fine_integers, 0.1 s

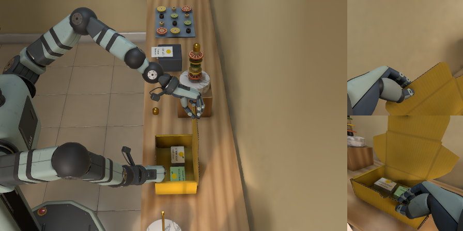R 531 -51 69, 4 59 -81, 100 -7 0, 4, tips 13 29 105, 20 46 106, 5 45 105, -8 34 54. L 671 20 274, 27 -39 -88, -95 3 -30, 2, tips 13 -31 104, 20 -46 106, 5 -44 105, -8 -34 56. Base. Camera 542 -844 1219, 4 68 -74, 100 -6 0
53107,-5145,6851,-19268,-18062,-6324,414,1301,2860,10482,1993,4586,10550,520,4482,10530,-832,3397,5440,67081,1982,27407,20106,-22075,7389,165,1265,-3076,10447,1994,-4573,10581,515,-4430,10547,-828,-3385,5551,0,0,0

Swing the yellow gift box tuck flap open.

52428,-4246,6626,-19242,-18004,-6306,0,1352,3716,10280,1943,4211,10449,520,4283,10431,-867,3380,5508,66548,2893,27316,20105,-22072,7379,44,1321,-3731,10244,1946,-4080,10433,515,-4086,10400,-828,-3324,5514,18,15,2
